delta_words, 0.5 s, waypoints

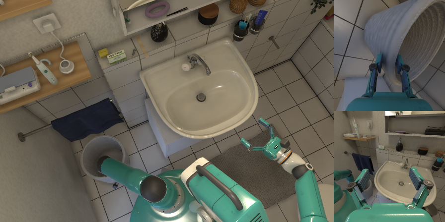R 319 982 293, -71 7 70, 70 -6 71, 96. L -326 1823 256, -43 85 30, -69 -53 49, 33. Camera 2135, 0 94 35, 100 0 0

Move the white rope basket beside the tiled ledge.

R right 1 tipaway 0 L right 9 up 2 away 148 tipaway 2 tipleft 1 close 18
